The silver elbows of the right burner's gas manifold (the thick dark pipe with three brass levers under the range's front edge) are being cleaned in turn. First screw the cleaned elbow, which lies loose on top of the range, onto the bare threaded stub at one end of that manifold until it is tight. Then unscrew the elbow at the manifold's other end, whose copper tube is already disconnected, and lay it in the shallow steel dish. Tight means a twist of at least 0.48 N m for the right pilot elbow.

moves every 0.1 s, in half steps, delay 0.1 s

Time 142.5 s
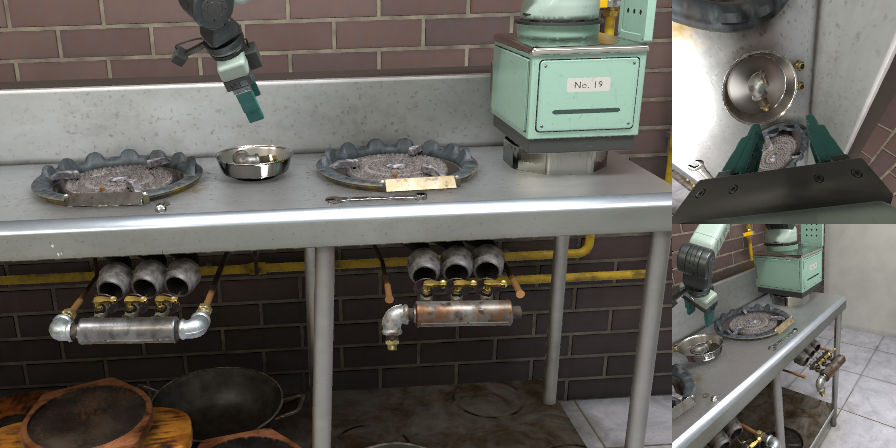C519 R461564597524584549484454587060e518485595

hold
hold
hold
hold
hold
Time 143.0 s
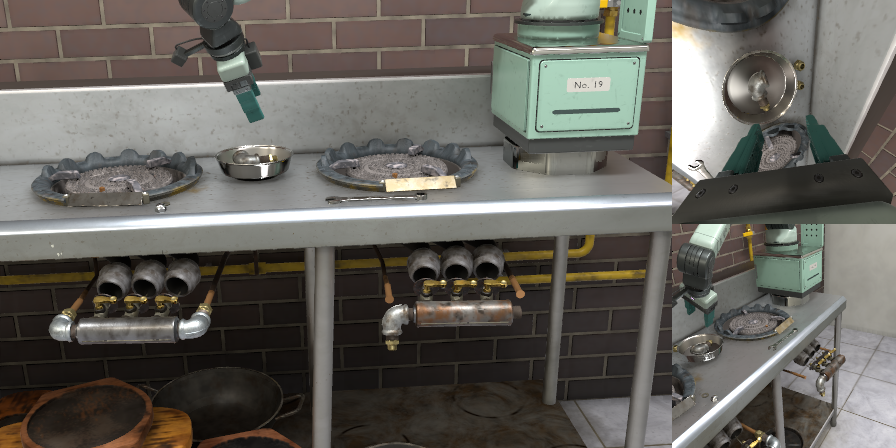C519 R461564597524584549484454587060e518485595

done
